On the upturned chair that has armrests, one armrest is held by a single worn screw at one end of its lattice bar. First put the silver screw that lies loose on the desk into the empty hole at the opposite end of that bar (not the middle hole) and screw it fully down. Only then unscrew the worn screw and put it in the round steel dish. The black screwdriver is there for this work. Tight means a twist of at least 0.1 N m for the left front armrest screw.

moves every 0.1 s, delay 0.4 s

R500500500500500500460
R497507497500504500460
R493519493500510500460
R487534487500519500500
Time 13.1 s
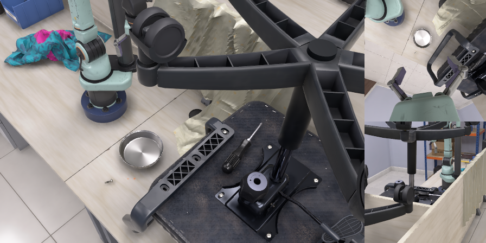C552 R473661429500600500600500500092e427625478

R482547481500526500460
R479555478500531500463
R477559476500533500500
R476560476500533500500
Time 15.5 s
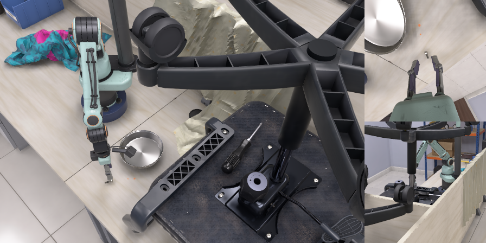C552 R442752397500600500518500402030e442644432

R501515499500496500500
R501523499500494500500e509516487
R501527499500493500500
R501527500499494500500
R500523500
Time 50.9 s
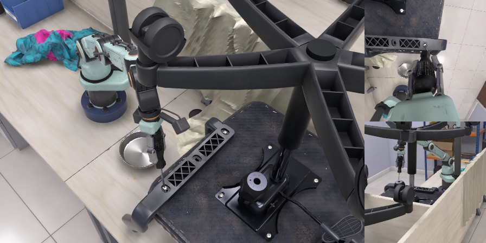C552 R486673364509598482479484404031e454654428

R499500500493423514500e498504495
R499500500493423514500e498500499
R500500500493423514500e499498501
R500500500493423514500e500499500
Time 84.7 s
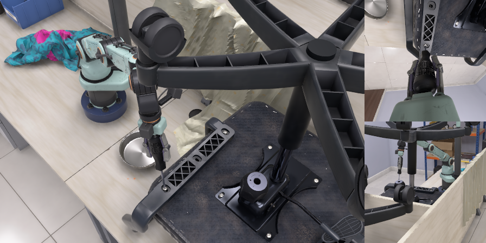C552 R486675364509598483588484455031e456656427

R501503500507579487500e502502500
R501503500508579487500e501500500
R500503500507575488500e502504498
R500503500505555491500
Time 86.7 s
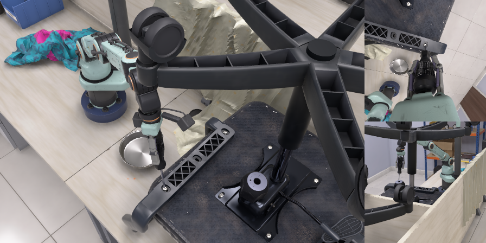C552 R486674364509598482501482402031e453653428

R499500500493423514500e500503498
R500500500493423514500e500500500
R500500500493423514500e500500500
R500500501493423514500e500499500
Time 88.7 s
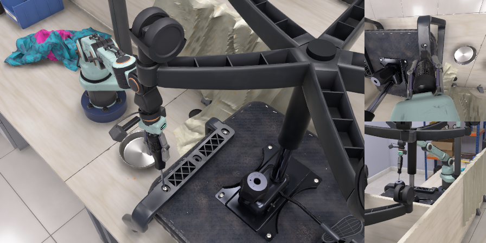C552 R486674364509598482406514531031e452656425

R500500500
hold
hold
hold
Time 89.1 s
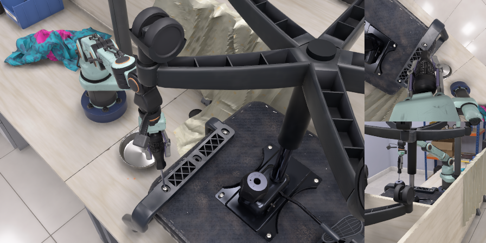C552 R486674364509598482401507485031e452656425

R500503500501500501500
R500506500501501501500
R500506500501507499500
R500504500502517497500
R500503500504537494500
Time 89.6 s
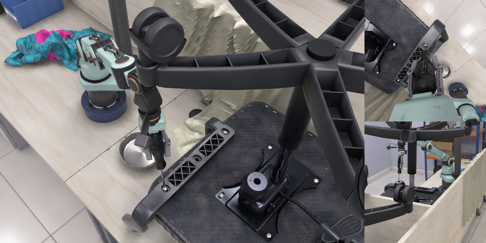C552 R486674364509598482402506483031e452656425

R500503500506555491500
R500503500507568489500
R500503500507573488500
R500503500508576488500
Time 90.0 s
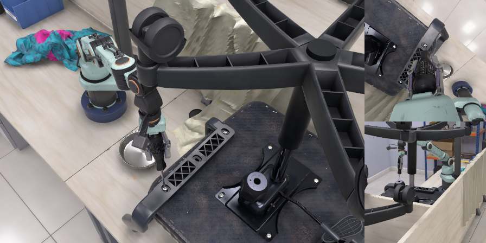C552 R486675364509598483400509499031e451654426

R500503500508576487500
R500503500508577488500
R500503501508577488500
R501503501508577488500
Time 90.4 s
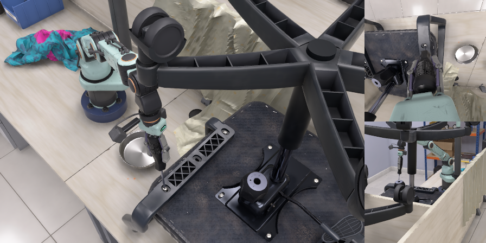C552 R486675364509598482422518560031e452653428

R500504501507577487500e506506498
R500504501507577487500e503502500
R500504501507577487500e501498502
R501503500508577487500e500500500
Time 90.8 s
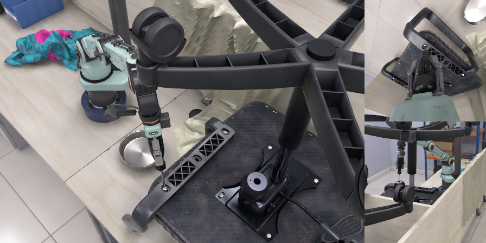C552 R486675364509598483507517598031e456656427

R501503500508577487500e500501499
R500503500508576487500e500501499
R500503500508576487500e500501499
R500504500508577487500e500501499
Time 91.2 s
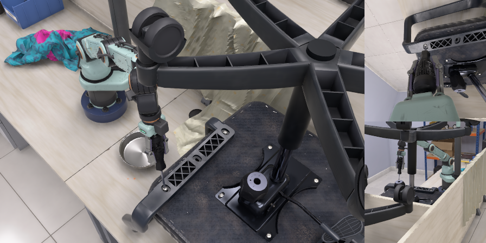C552 R486675364509598482580504560031e457656427

R500504500508577487500e501502499
R500503500508577487500e501502499
R501503500508577487500e501502499
R501504500508577487500e501501500
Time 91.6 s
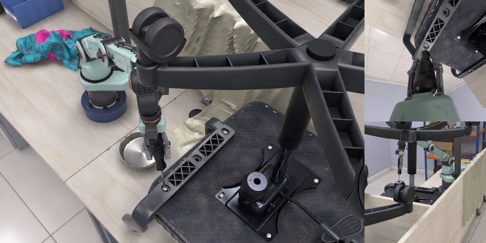C552 R486675364509598482599490492031e457656427

R501504500507577487500e501501500
R501504500507577487500e501501500
R501504500507577487500e501501500
R500504500508577487500e500501499
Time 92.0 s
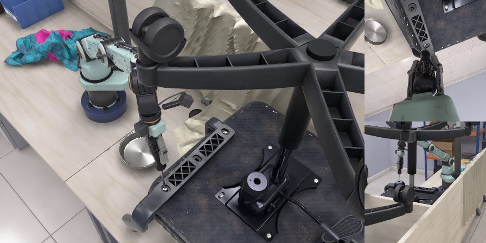C552 R486675364509598483548481414031e457656427

R500504499507573488500e500502499
R500504499506553491500
R500503500504531495500
hold
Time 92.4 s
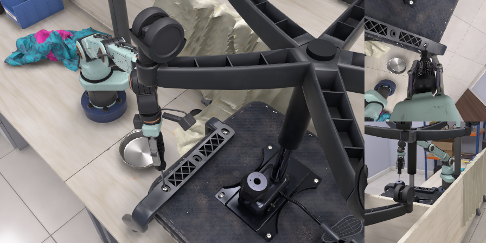C552 R486675364509598482476485404031e457656427

R501504500501505500500
hold
hold
hold
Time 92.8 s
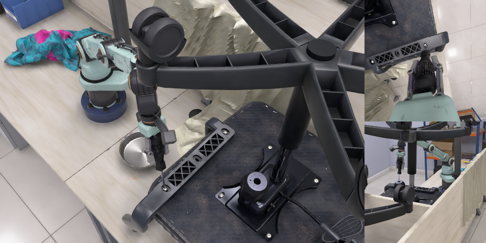C552 R486675364509598483427495432031e457657427

R500500500
R499496500500496501500e497498500
R499496500498476504500
R499496501495453508500
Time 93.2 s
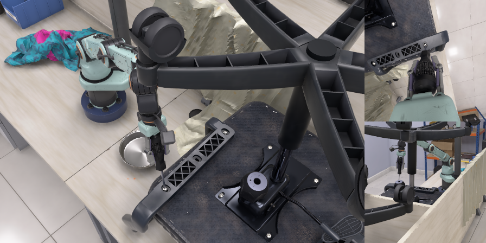C552 R486676364509598482426495433031e457657427

R500498501494435511500
R500499501493427512500
R501499500493424513500
R501499500493423513500
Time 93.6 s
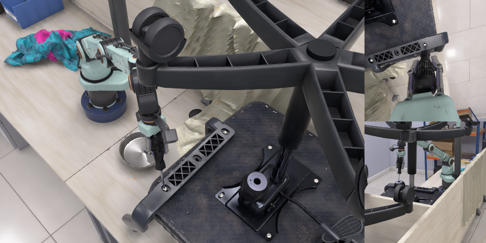C552 R486675364509598483436492424031e456656427

R500500500493423513500
R499500500493423514500
R499500500493423514500e499508493
R500500500493423514500e501507495
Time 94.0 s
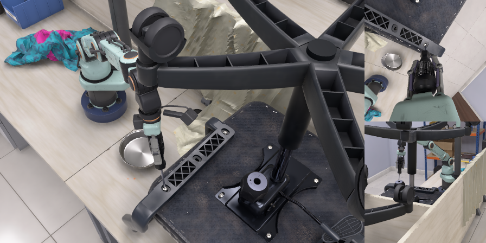C552 R486674364509598482522481404031e452653427

R500500500494423514500e501502498
R500500500493423514500e500501499
R500500500493423514500e500501499
R500500500493423514500e500500500
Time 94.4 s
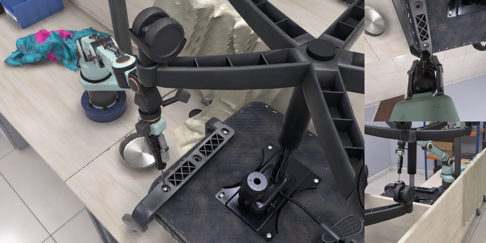C552 R486675364509598482583483447031e451655425

R500499500493423514500e500500500
R500500500493422514500e500500500
R500499500493422514500e500500500
R500500500493422514500e500500500
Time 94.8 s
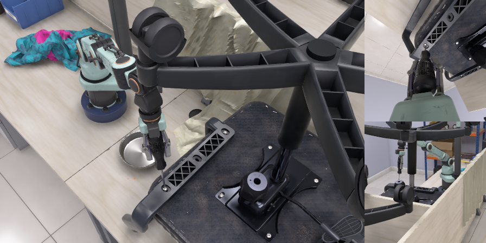C552 R486675364509598482592499540031e452656425

R500500500493423514500e500500500
R500500501493423514500e500500500
R500500500493422514500e500500500
R500500500493422514500e500500500
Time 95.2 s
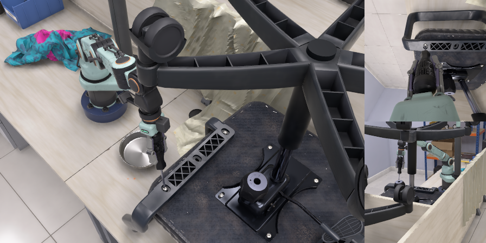C552 R486674364509598482539513591031e452656425

R500499500493422514500e500500500
R500499500493423514500e500500500
R500499500493423514500e500500500
R500500500494426513500e500501499
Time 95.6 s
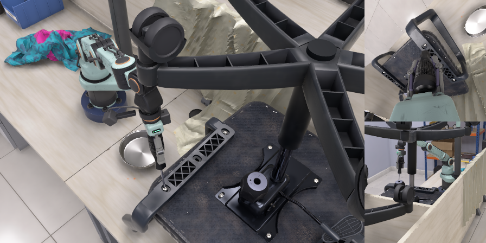C552 R486675364509598482445520581031e451656425

R500500500495446509500
R500500500497469505500
hold
R500499500500496501500
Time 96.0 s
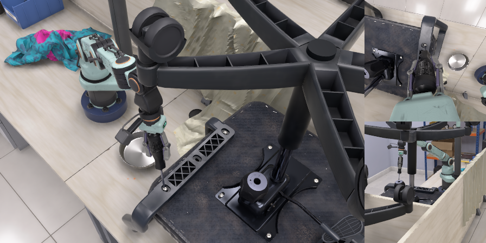C552 R486674364509598482401511510031e452656425

hold
hold
hold
hold
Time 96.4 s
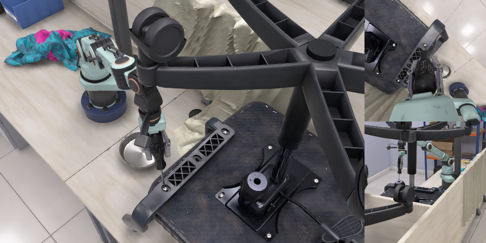C552 R486675364509598482402506484031e451656425

hold
R500504500
R500507499
R500506500501507499500
R500504500502517497500
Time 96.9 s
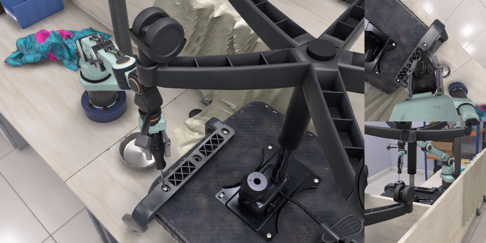C552 R486674364509598483402506483031e452657424

R500503500504537494500
R500503500506555491500
R500503500507568489500
R500503500507573488500
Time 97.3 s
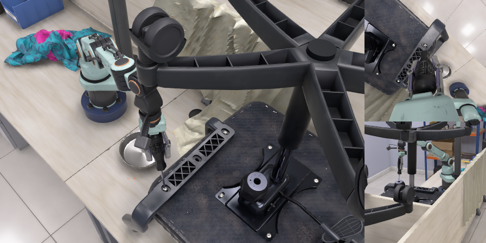C552 R486676364509598482401507489031e451655425

R500503500508575488500
R500503500508576487500
R500504500508577487500
R500504501508577487500e513511497
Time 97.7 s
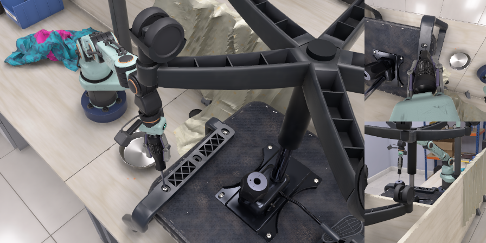C552 R486676364509598482416517552031e452652428

R500504501508577487500e512513496
R501504501508577487500e509511496
R501504501508577487500e505507497
R501504500508577487500e502504498
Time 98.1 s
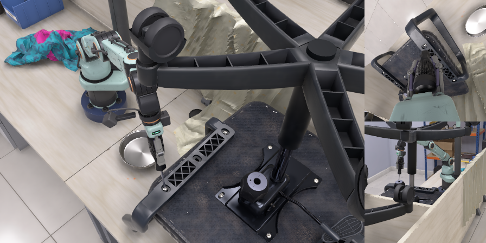C552 R486676364509598482485519597031e455653428

R501504500508577487500e501502499
R501504500508576487500e500502499
R501504500508576487500e500502499
R500504500508577486500e500502498
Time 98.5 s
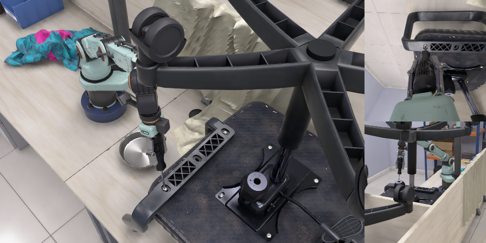C552 R486676364509598482557510582031e457656428

R500504500508577486500e501503498
R500504500508577486500e501503498
R501504500508577487500e501502498
R501504500508577487500e500502499
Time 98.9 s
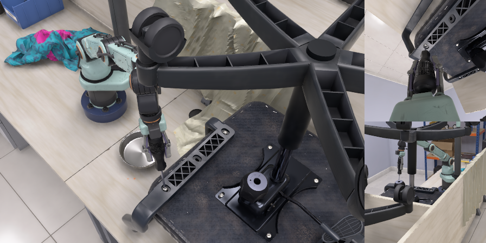C552 R486676364509598482600492503031e457656428

R501504500508577487500e500501499
R500504500508577487500e500501499
R500504500508578487500e500501499
R500504499508578487500e500501499
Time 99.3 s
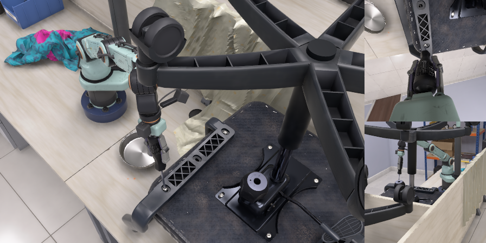C552 R486676364509598482566481427031e457656427

R500504500508578487500e501502499
R500504500507574487500e502502499
R501504500506555491500e502502499
Re501502499
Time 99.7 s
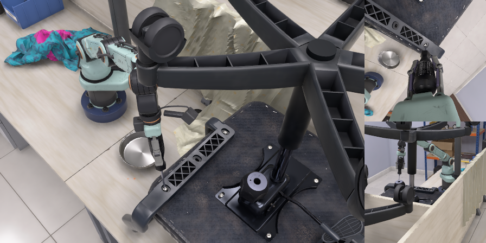C552 R486676364509598482487484402031e457656427

R501504499502514498490
R501504499501505499490
R500504499501502500490
hold
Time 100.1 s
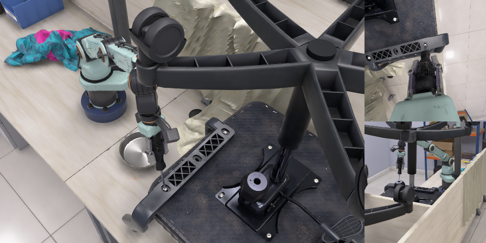C552 R486676364509598483429494430029e457656427

hold
hold
R501500500500500500500
R500497500499496501500
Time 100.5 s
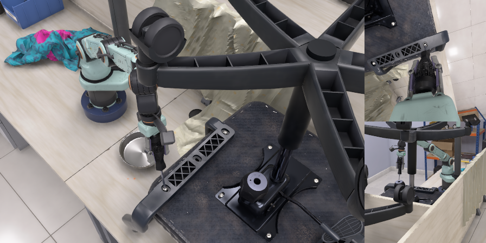C552 R486676364509598483426495433029e457656427

R500496500498476504500e495494502
R500496500495453508500
R500497500494435511500
R500498501493427513500
R500499500493424513500
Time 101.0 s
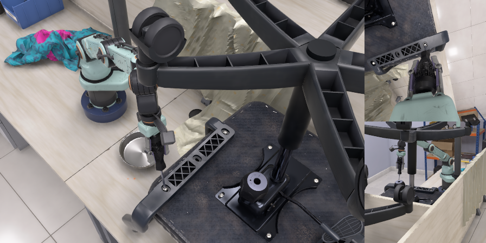C552 R486675364509598483428494431029e457657427

R500500501493423513500
R500500500493423513500
R500500500493423513500
R499500500493423514500e499511490
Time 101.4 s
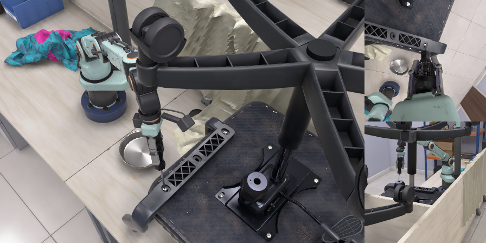C552 R486675364509598482490483402029e454653428

R499500500493423514500e500508494
R499500500493423514500e500504497
R500500500493423514500e500501499
R500500500493423514500e500501500
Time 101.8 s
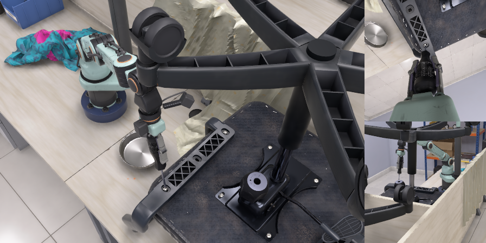C552 R486675364509598482577481439029e451655425

R500500500493423514500e500501500
R500500500493423514500e500500500
R500500500493422514500e500500500
R500500500493422514500e500500500
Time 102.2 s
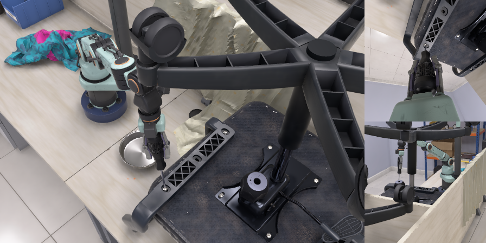C552 R486675364509598482599492509029e451656425

R500499500493422514500e500501500
R500499500493423514500e500500500
R500499500493423514500e500500500
R500500500493423514500e500500500
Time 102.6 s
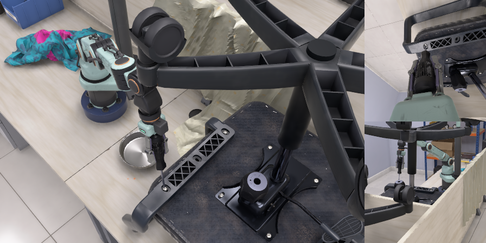C552 R486675364509598482549511587029e451656425

R500500500493422514500e499499501
R500500500493422514500e499499500
R500500500493422514500e500500500
R500499500493422513500e500501499
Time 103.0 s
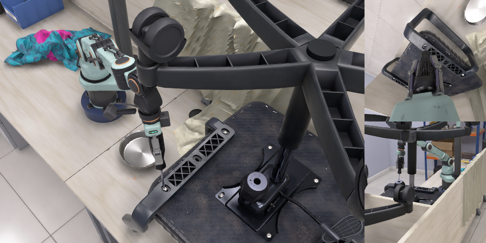C552 R486675364509598482475519595029e451656425

R500499500494426513500e500502499
R500500500495446509500e500502499
R500500500e500501499
Re500500499
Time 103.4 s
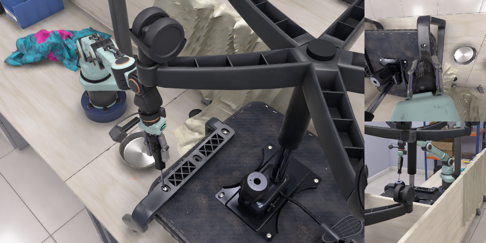C552 R486675364509598482406514530029e451656425

R500500500500496501500
hold
hold
hold
